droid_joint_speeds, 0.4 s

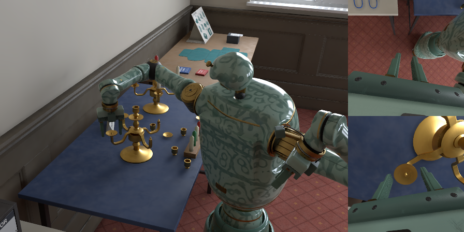R joints 66 99 -54 117 -120 108 98, 366 -486 159, -2 -2 -100, -93 38 1, 67. L joints 140 89 -80 118 -100 137 105, 334 351 383, 14 -41 -90, -94 -34 1, 26. Torso joints 232. Base. Camera 1095 808 985, -57 -69 -45, -78 63 3

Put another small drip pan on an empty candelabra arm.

[0.24, 0.07, 0.24, -0.16, -0.15, 0.63, -0.64, 0.33, -0.01, 0.00, -0.01, 0.01, 0.00, -0.02, 0.01, 0.76, 0.003, 0.000, 0.000, 0.000]
